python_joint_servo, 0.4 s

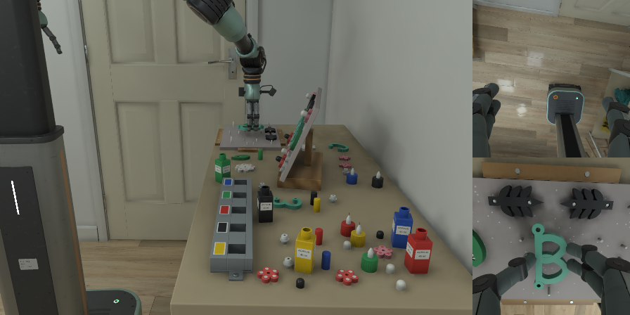R joints -12 50 61 59 -62 155, 285 -621 49, -2 0 -100, -100 0 2, 37, tips 0 -28 145, 12 26 146, -12 27 146. L joints 35 -7 80 -6 -115 91, 579 187 286, 0 0 -100, 0 -100 0, 126, tips 0 75 145, 12 -74 147, -12 -74 147. Torso joints 930. Base. Camera -1108 -494 420, 94 -5 -33, -5 -100 0
right.servo_j([-0.211, 0.873, 1.067, 1.023, -1.083, 2.707])
right.gripper.move(0.037)
right.move_thumb(0.000, -0.028, 0.145)
right.move_index(0.012, 0.026, 0.146)
right.move_middle(-0.012, 0.027, 0.146)
left.servo_j([0.614, -0.120, 1.388, -0.108, -2.003, 1.595])
left.gripper.move(0.126)
left.move_thumb(0.000, 0.075, 0.145)
left.move_index(0.012, -0.074, 0.147)
left.move_middle(-0.012, -0.074, 0.147)
torso.move(0.930)
base.move(0.000, 0.000, 0.000)

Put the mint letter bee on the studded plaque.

right.servo_j([-0.199, 0.861, 1.052, 1.008, -1.080, 2.697])
right.gripper.move(0.022)
right.move_thumb(0.000, -0.020, 0.143)
right.move_index(0.012, 0.020, 0.145)
right.move_middle(-0.012, 0.020, 0.145)
